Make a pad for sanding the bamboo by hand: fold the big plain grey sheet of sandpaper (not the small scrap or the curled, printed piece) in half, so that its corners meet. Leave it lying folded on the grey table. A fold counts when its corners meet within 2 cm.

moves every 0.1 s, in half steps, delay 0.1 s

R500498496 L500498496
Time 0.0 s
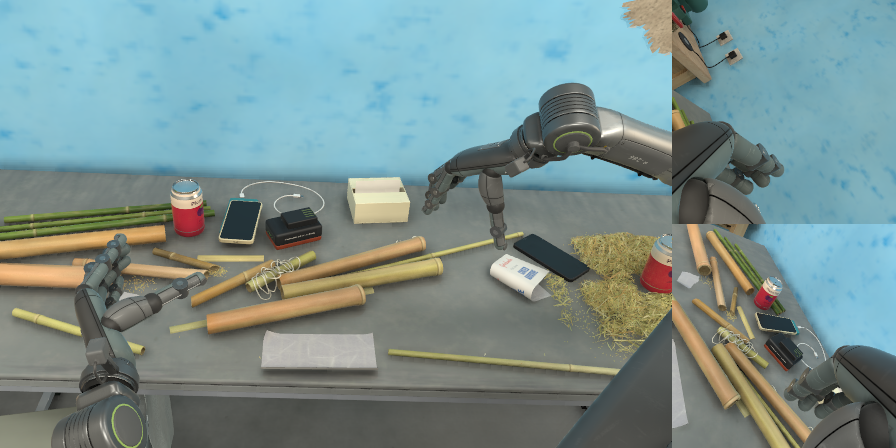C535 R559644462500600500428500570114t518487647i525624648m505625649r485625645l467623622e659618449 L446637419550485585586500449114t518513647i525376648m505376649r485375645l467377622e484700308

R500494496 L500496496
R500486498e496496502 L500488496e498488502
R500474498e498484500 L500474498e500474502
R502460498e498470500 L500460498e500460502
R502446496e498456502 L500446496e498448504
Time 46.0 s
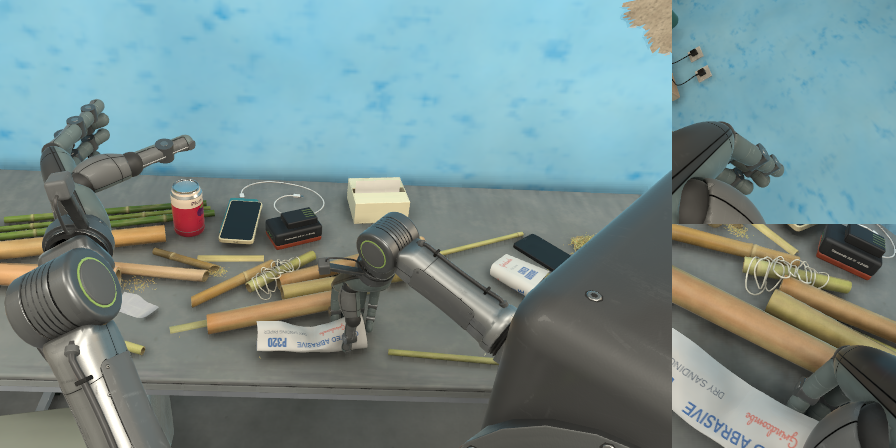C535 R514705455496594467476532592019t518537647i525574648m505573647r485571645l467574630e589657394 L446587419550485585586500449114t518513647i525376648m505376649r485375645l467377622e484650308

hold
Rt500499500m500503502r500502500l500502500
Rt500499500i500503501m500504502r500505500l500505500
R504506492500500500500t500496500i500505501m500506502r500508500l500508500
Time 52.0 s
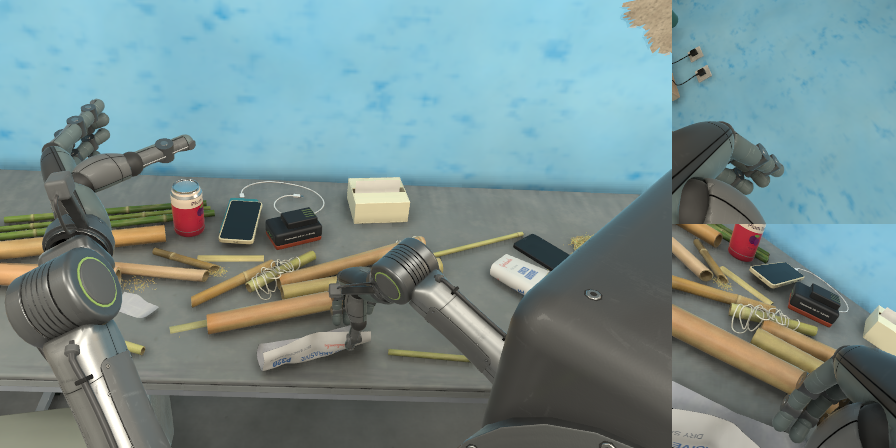C535 R514696453488599497475499597044t517525648i525587649m505587649r485587645l467589630e592662375 L446587419550485585586500449114t518513647i525376648m505376649r485375645l467377622e484650308

R487472487
R483480485498504500500m500499500r500499500l500499500
R483486485496504500500t500504500i500497500m500497500r500498500l500497500
R483488483494504500500m500499499r500494500l500495500
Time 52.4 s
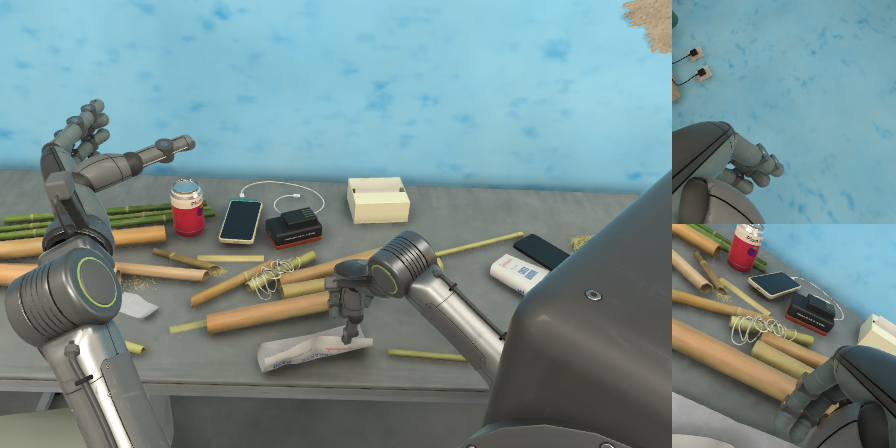C535 R511692451488599497477500597042t518526648i525586649m505586649r485587645l467588630e588662373 L446587419550485585586500450114t518513647i525376648m505376649r485375645l467377622e484650308

R485490485494504498500t500507499i500496499m500498499
R485494485494502498500t500502500i500497500m500497500r500499500l500498500
R485498485494502498500t500504500i500495500m500496500r500498500l500497500
R485500485492502498500m500496500r500497500l500497500
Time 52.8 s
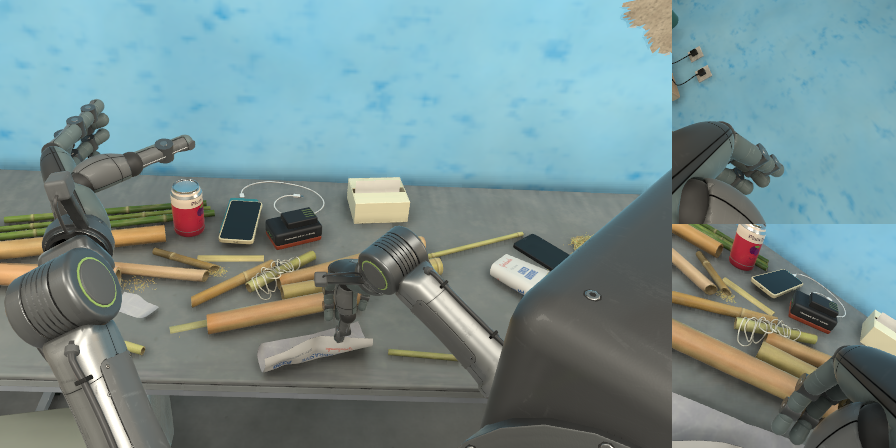C535 R509691449489599494478503598033t518531648i525581649m505582649r485582645l467584630e585661373 L446587419550485585586500450114t518513647i525376648m505376649r485375645l467377622e484650308

R485502487492502498500t500504500i500495500m500495500r500495500l500495500
R487502487490502498500t500504500i500496500m500496500r500495500l500496500
R487504487490504498500t500504500i500495500m500496500r500495500l500495500
R487504487490504500500t500504500i500496500m500495500r500495500l500496500
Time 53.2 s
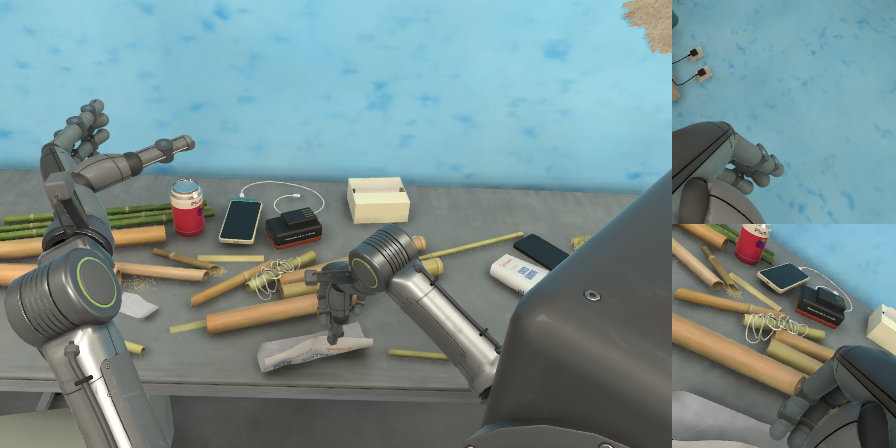C535 R507692447490599489480508598023t518535648i525575649m505577649r485576645l467578630e582660374 L446587419550485585586500450114t518513647i525376648m505376649r485375645l467377622e484650308

R486504489492502500500t499504500i500495500r500495500l500496500
R488502489492502500500t499504500m500496500
R490502492t500501500i500499500m500499500l501498500
R494500494496502498500t500503499i500497499m500499500
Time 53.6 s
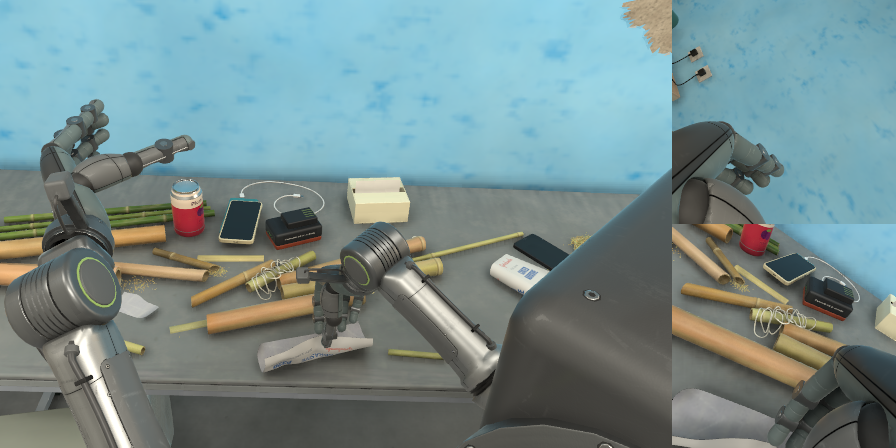C535 R504692446490598485481513597014t518540648i525571649m505573649r485571645l467574630e579660375 L446587419550485585586500450114t518513647i525376648m505376649r485375645l467377622e484650308

Rt500501500i500499500m500499500
Rt500501500i500499500m500499500r500498500l500497500
R500498496t500504499i500498500r500495500l500495500
Rt501506499i500497499m500499500
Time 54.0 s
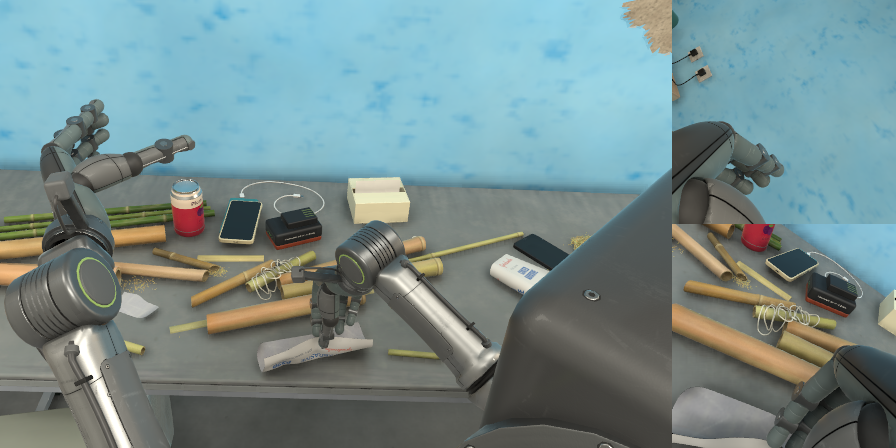C535 R504693445491598484482514597011t518541648i525569649m505572649r485569645l467571630e579659375 L446587419550485585586500450114t518513647i525376648m505376649r485375645l467377622e484650308

R500498498t500499500i500499500m500501500r500501500l500501500
Rt500502500i500499500m500499500r500499500l500499500
Rt499497501i500503501r500504500l500504500
hold
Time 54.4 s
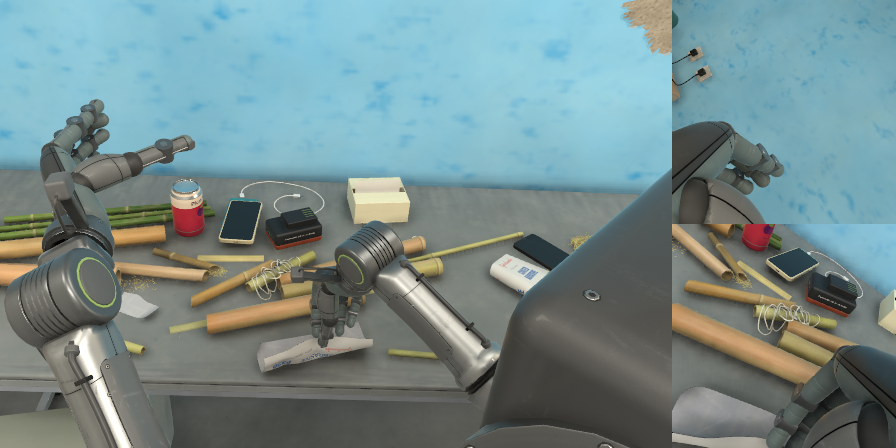C535 R504693445491598484482514597008t518543647i525568649m505571649r485568645l467570630e578659375 L446587419550485585586500449114t518513647i525376648m505376649r485375645l467377622e484650308

Ri500502500m500499500
R500496500500498500500
R498494502t500499500
R496488504498494500500
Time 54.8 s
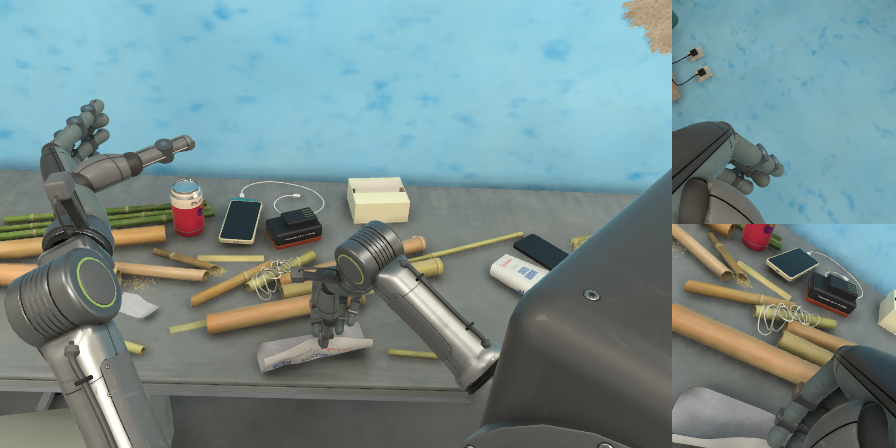C535 R504692445491598484481514597010t518542648i525570649m505570649r485571645l467573630e578659376 L446587419550485585586500449114t518513647i525376648m505376649r485375645l467377622e484650308

R496482502496492500500
R494478500496492500500
R494476496496492500500
R496478494496494500500
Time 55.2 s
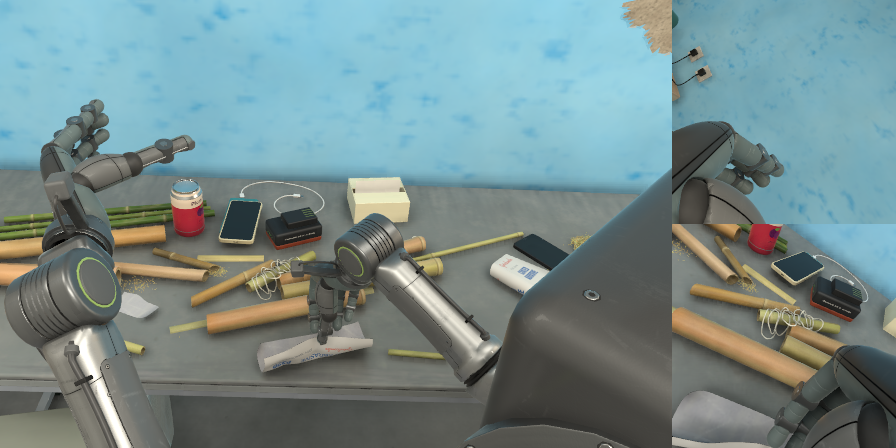C535 R503690446492598482477516596011t518541648i525570649m505570649r485571645l467573630e578659379 L446588419550485585586500450114t518513647i525376648m505376649r485375645l467377622e484650308

R498482492496494500500
hold
R500492496
hold
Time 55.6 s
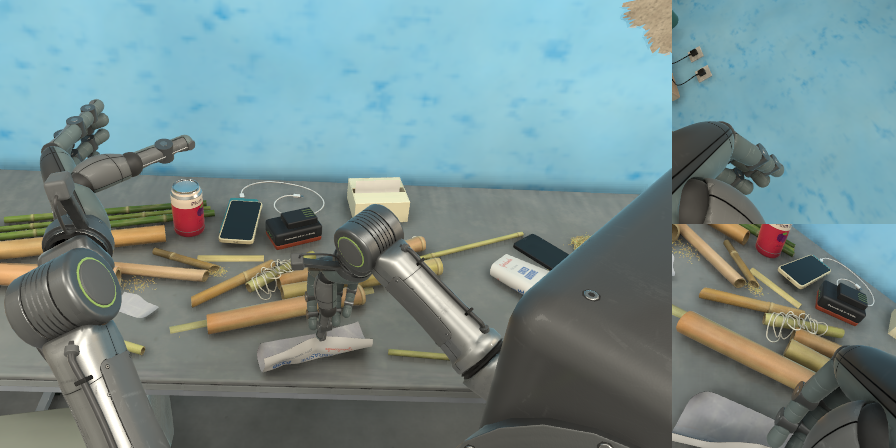C535 R503688445493598480475517595011t518541648i525570649m505570649r485571645l467573630e578658380 L446587419550485585586500449114t518513647i525376648m505376649r485375645l467377622e484650308

hold
hold
R500504494
R499510488500498500500
R499520482500496500500
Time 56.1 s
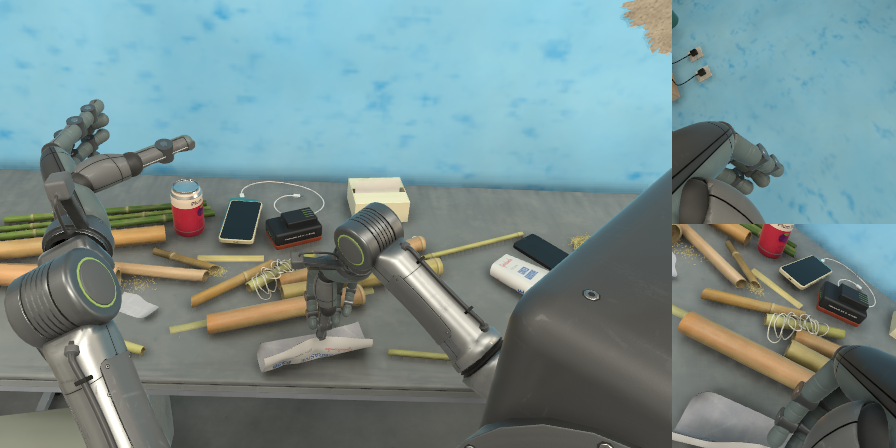C535 R502688445493598480475518595011t518541648i525570649m505570649r485571645l467573630e577658379 L446587419550485585586500449114t518513647i525376648m505376649r485375645l467377622e484650308

R497528482
R497536486500496500500
R494544492500496500500
R494546500
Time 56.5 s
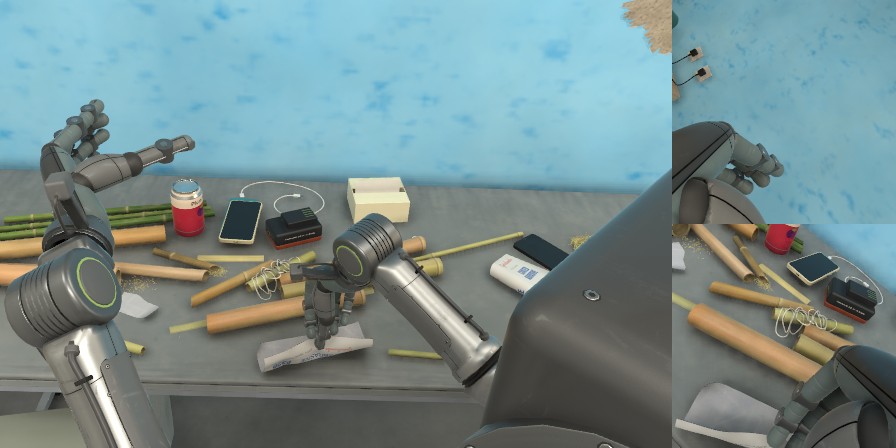C535 R502693442493598480473518595011t518541648i525570649m505570649r485571645l467573630e578659376 L446587419550485585586500450114t518513647i525376648m505376649r485375645l467377622e484650308

R494546508
R496546510
R498546510
R500544508
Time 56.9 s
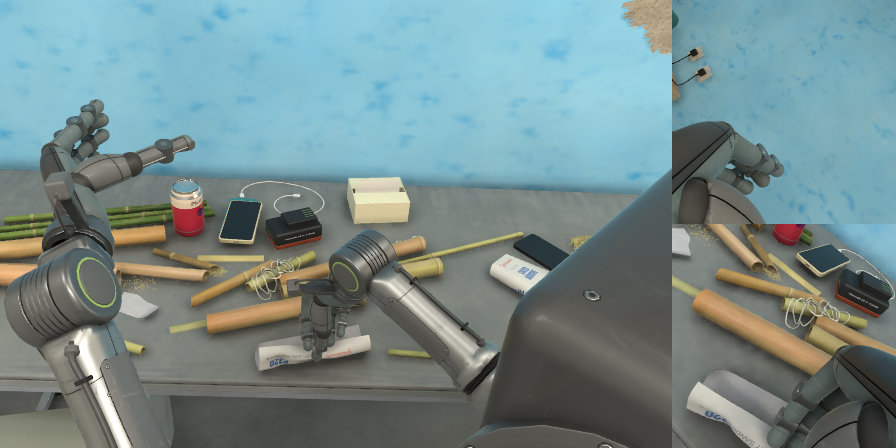C535 R501701444494598479472518594011t518541648i525570649m505570649r485571645l467573630e578659377 L446588419550485585586500450114t518513647i525376648m505376649r485375645l467377622e484650308

R500538506
R500530504
R500520502
Ri500501501
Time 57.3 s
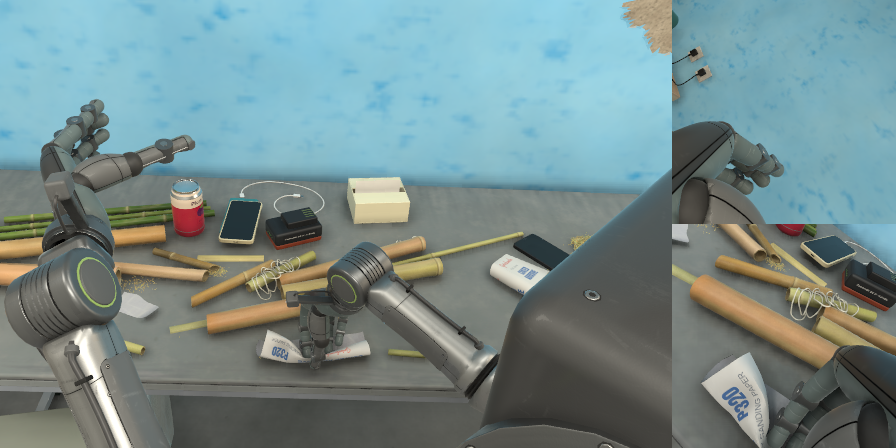C535 R500706445493598480472518594009t518541648i525568648m505567647r485570644l467573630e579659378 L446587419550485585586500449114t518513647i525376648m505376649r485375645l467377622e484650308

R502512498i500503501m500503502
Rm500504503
R502512496m500505503
Ri501505502m500506504r500502501
Ri501506502m500507504r500503502
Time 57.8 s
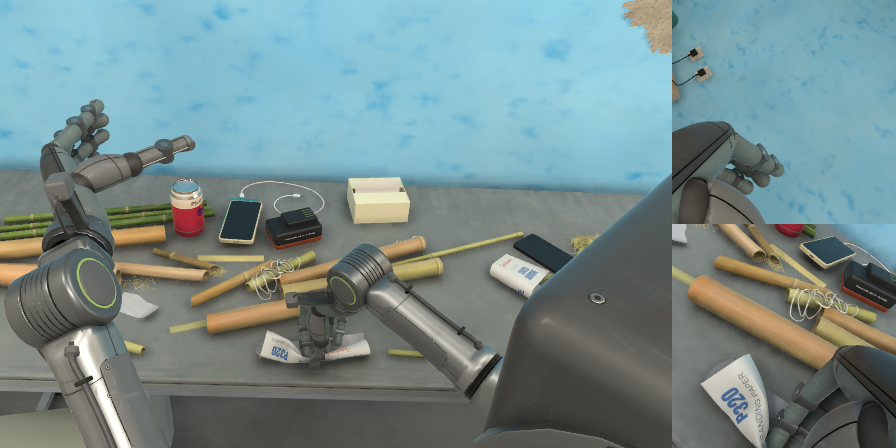C535 R500706445493598481472517594009t518541648i525568648m505567647r486569644l467574630e579659378 L446587419550485585586500449114t518513647i525376648m505376649r485375645l467377622e484650308

Ri501508502m500509504r500504502l500501500
Rm500510504
R502510494t500499500i500510502m499512504r499506501l500502500
R502508494t500498500i500511502m499513505r499507501l500502500
R504506492m499513505r499507501
R504504494t500496500i500513502m499516505r500509501l500504500
R504500494500500500500t500498500i500510502m500514505r500506501l500501500
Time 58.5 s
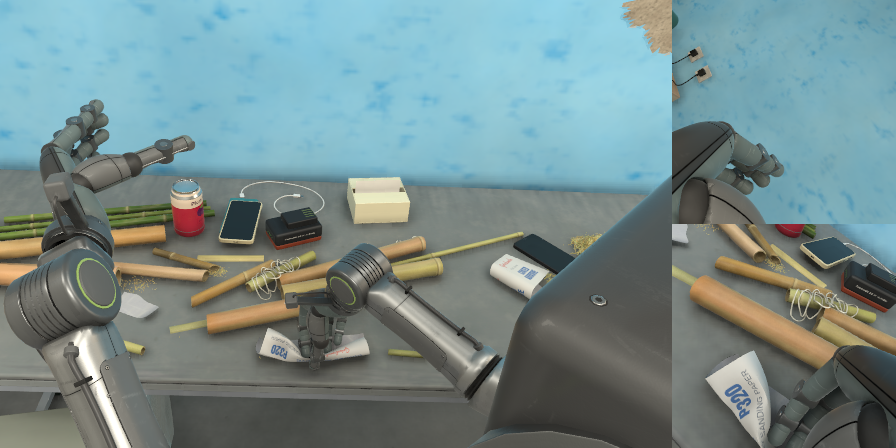C535 R500705445493598480472517594015t517539648i525573649m505571648r485575645l467576630e579659377 L446587419550485585586500450114t518513647i525376648m505376649r485375645l467377622e484650308

R504498496502500502500t500495500i500512501m500517504r500508501l500504500
R504494498504500502500t500498500i501507501m500514504r500501500l500501500
R502490500506500502500t500495500i501508500m499516503r500500499l500505500
R502486502508500502500t501498500i501502500m499512502r500497499l500502500
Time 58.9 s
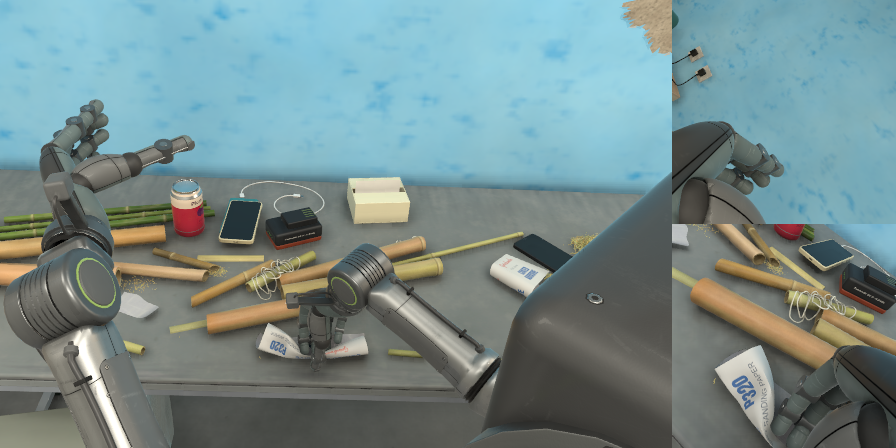C535 R500704444493598482472515595030t517535648i525585650m505581650r485582646l467579630e579660375 L446587419550485585586500449114t518513647i525376648m505376649r485375645l467377622e484650308

R500482504t501495500i500504499m499512501r500502499l500505500
R500478506506500502500i500500499m500506500r500502500
R498472506t500494500i500502499m500499498r500505500l500506500
R498468506504500502500i500498499m501493497
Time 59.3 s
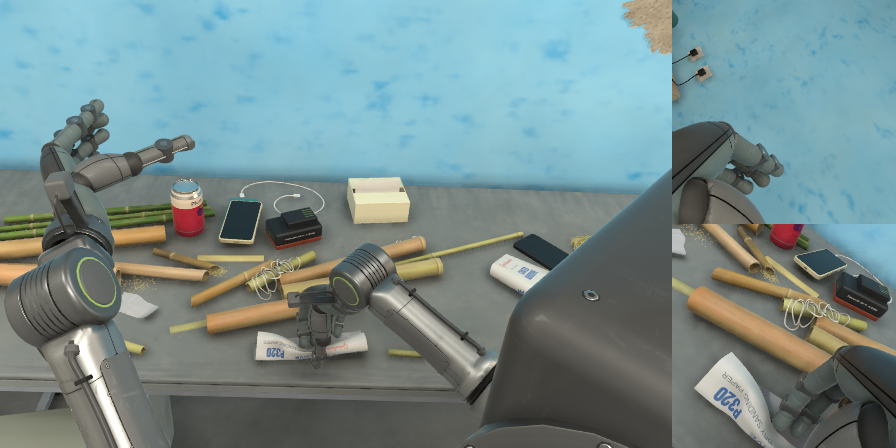C535 R500701446492599486472512595043t518530648i525588649m504593651r485583645l467585630e579660375 L446587419550485585586500449114t518513647i525376648m505376649r485375645l467377622e484650308

R498460506504500502500t500493500i500501500m501496498r500506500l500507500
R500456504t500496500i499500500m500498499r500504500l500504500
R500454502504500500500t500494500i500504500m500503500r500506500l500506500
R500454500t500498500i500501500m500501500r500502500l500502500
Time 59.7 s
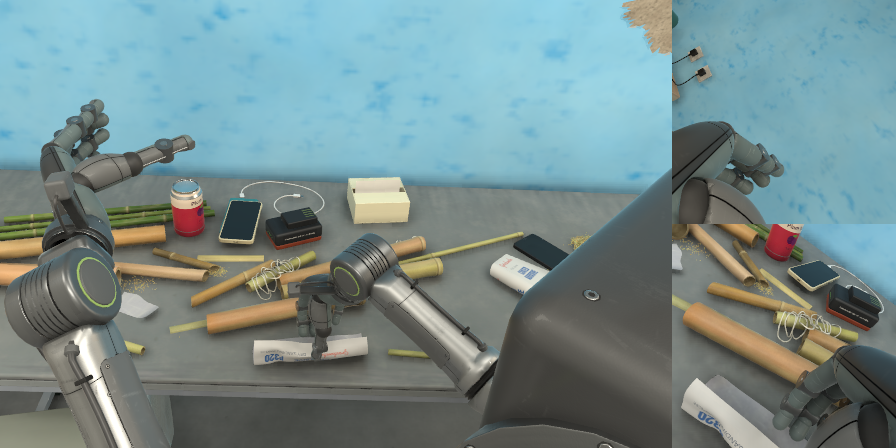C535 R500695447491599487472509595047t518524648i525588649m505589649r485589645l467591630e578659376 L446587419550485585586500449114t518513647i525376648m505376649r485375645l467377622e484650308

R500462500t500496500i500503500m500503500r500504500l500504500
R500470500i500502500
hold
hold
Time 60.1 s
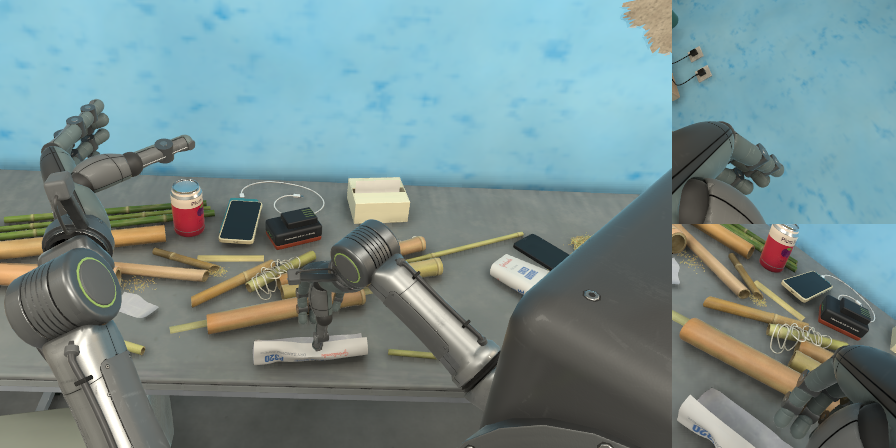C535 R500690447491599488472509596053t518520648i525591649m505591649r485593645l467595630e577659376 L446587419550485585586500449114t518513647i525376648m505376649r485375645l467377622e484650308

hold
hold
R502502496t500499500i500501500m500501500
R504510496500504500500t500498500m500502500r500501500l500501500
R508524494500508500500t500497500i500502500m500503500r500502500l500502500
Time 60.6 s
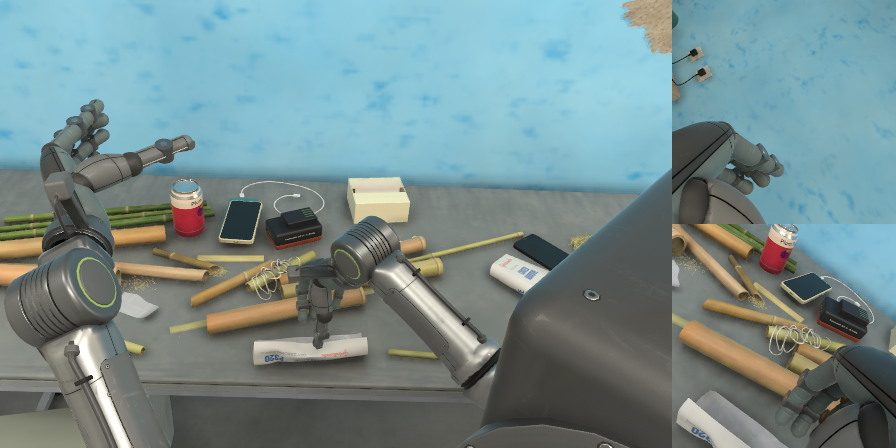C535 R500691447491599488473509596056t518519648i525593649m505593649r485593645l467596630e577659376 L446587419550485585586500450114t518513647i525376648m505376649r485375645l467377622e484650308

R512534495500510500500t500498500m500501500
R514544495498512500500t500497500i500503500m500502500r500503500l500503500
R514550497496512500500
R510552498496510500500
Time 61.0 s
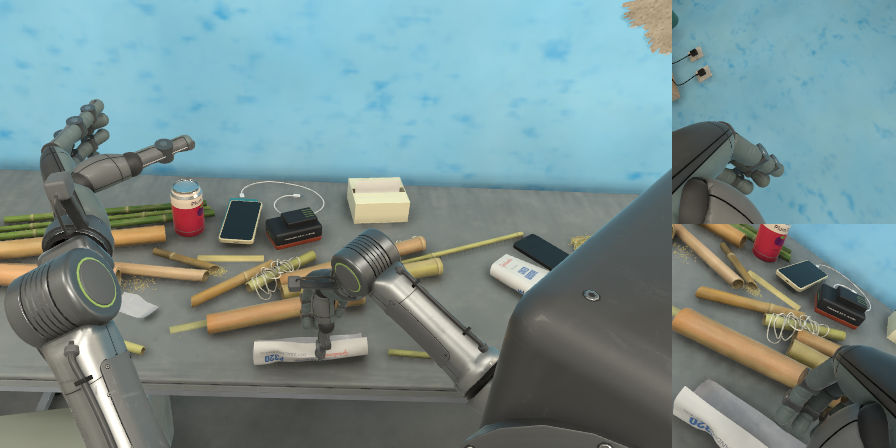C535 R501697446490599488478510597061t517516648i525595649m505595649r485596645l467599630e579660374 L446587419550485585586500450114t518513647i525376648m505376649r485375645l467377622e484650308

R508548500496508500500
R504540500496506500500
R504534500496502498500l500499500
R502524502496502500500
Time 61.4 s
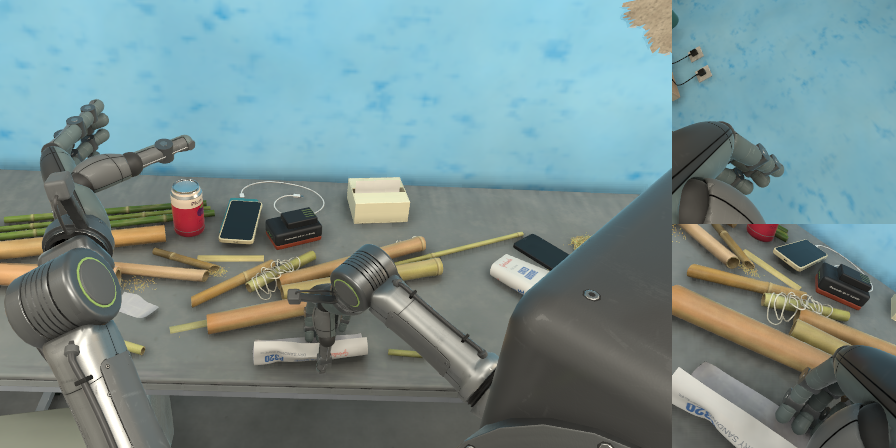C535 R502704447490598486481513597061t517516648i525596649m505594648r485596645l467598630e579660374 L446587419550485585586500450114t518513647i525376648m505376649r485375645l467377622e484650308

R502516500
R502514498
Rm500503502
hold
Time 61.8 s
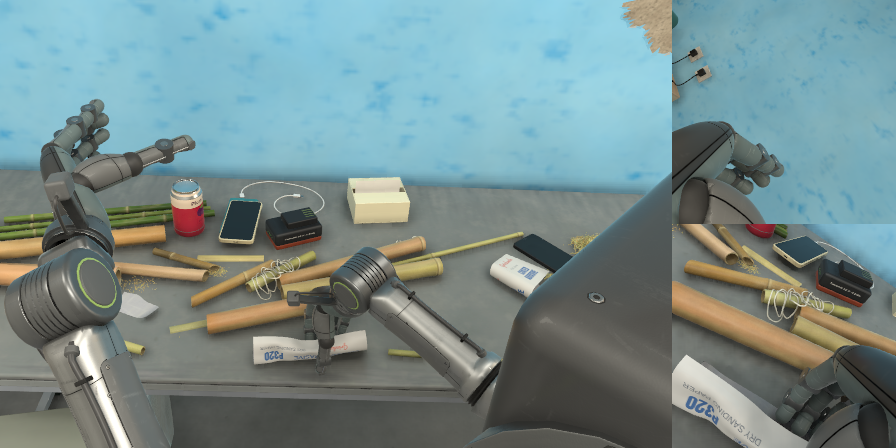C535 R502705447490599486482512598060t517515648i525596649m505592648r485595644l467598630e579660375 L446587419550485585586500449114t518513647i525376648m505376649r485375645l467377622e484650308

Rm500505502
Rr501501500
Rm500506503
Rt500501500m500504502r500499500
R502512496494498500500i500499500r500500501
R502512496492498498500t500502500i500498500m500502502r500499500
R502510498490500498500t501504500m500502502r500496500l500496500
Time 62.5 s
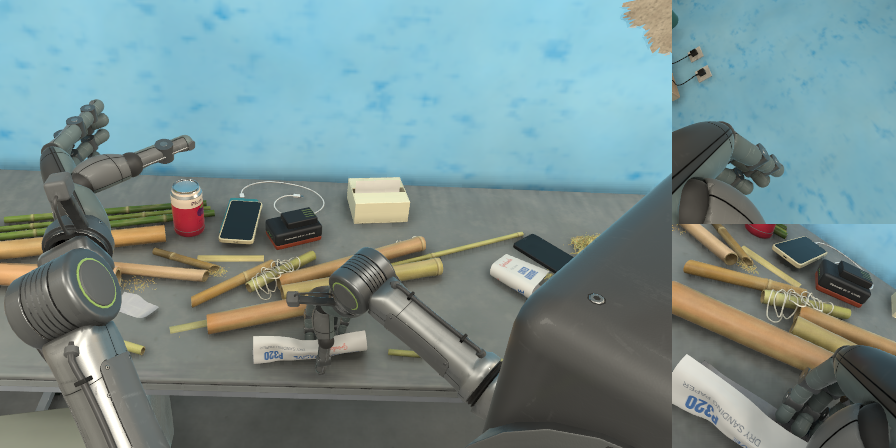C535 R502705448491599486482513597058t518517648i525595649m505592647r485595645l467598630e579660376 L446587419550485585586500449114t518513647i525376648m505376649r485375645l467377622e484650308

R502510500488500497500t501506500i500497500m500501501r500494500l500494500
R502510502486500499500t500507500i500497500m500500501l500494500
R502510502486500499500i500497500r500496500l500496500
R502510504484500497500t500504499i500496500m500500501r500497500l500497500
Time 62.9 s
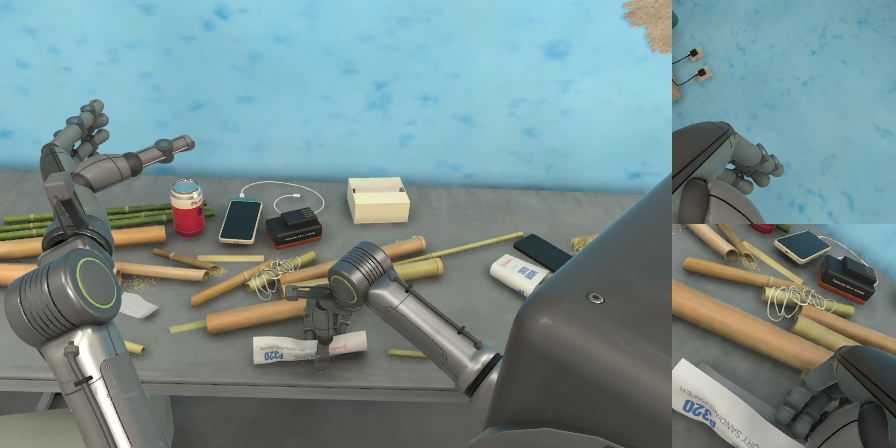C535 R502705449491598481482517597049t518524648i525592649m505589647r486589645l467591630e579659379 L446587419550485585586500450114t518513647i525376648m505376649r485375645l467377622e484650308

R502508504484500497500m500500501r500497500l500497500
R500508504484500497500t500503499i500496500m500500501r500497500l500497500
R500508504484500497500t500502500r500497500l500497500
R502510504484500497500t500503500i500497500m500501501
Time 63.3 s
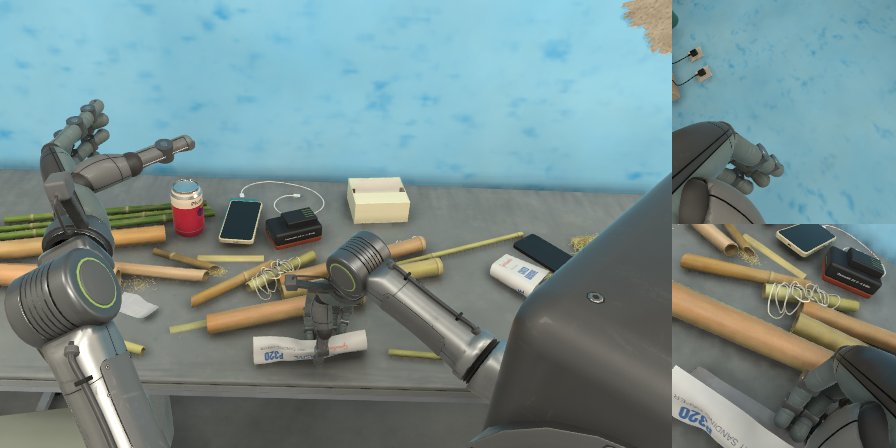C535 R502704450492596475482524596042t518527647i525588648m505585647r486585644l467587630e578657384 L446587419550485585586500450114t518513647i525376648m505376649r485375645l467377622e484650308

R502510502484498495500t500501500r500498500l501498500
R502510502486498495500t500503500i500498500m500501501r500498500l501498500
R502510502488500497500t500503500m500501501
R502510502488500497500i500498500l500498500
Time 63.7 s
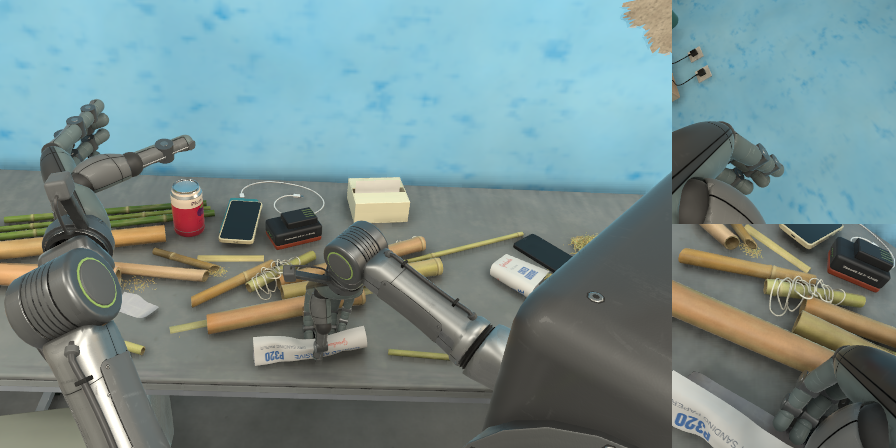C535 R501704451493595469482529594036t518530647i525584648m505583647r486582644l468585630e578656389 L446587419550485585586500450114t518513647i525376648m505376649r485375645l467377622e484650308

R502510500488500497500t500503500i500499501m500501502r500499500
R502510500i500499501r500499501l500498500
R502510500492500498500t500502500i500499501m500501502r500499501l500498500
Rt500503500i500499501r500498500l500497500
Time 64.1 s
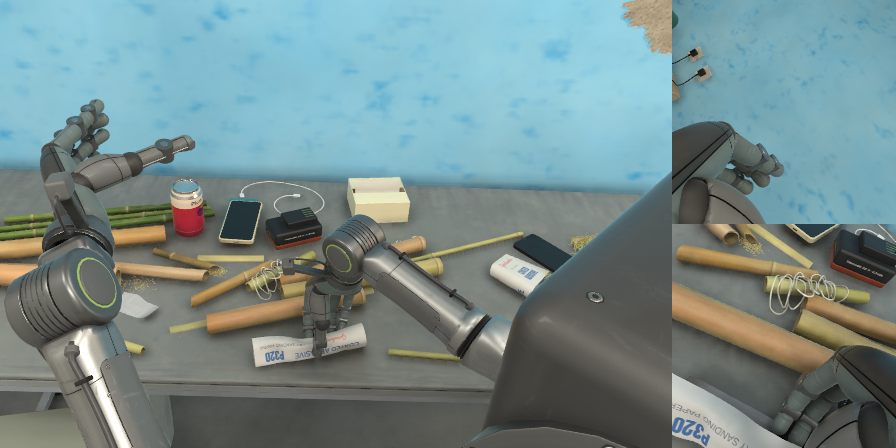C535 R501704452494594466483532593031t518531647i525581648m505580647r486580645l467583630e577655392 L446587419550485585586500450114t518513647i525376648m505376649r485375645l467377622e484650308

Ri500499500m500501501r500498500
Rt500503499i500499500l500497500
Rt500503499i500499500m500501501r500498500
Rt500503500
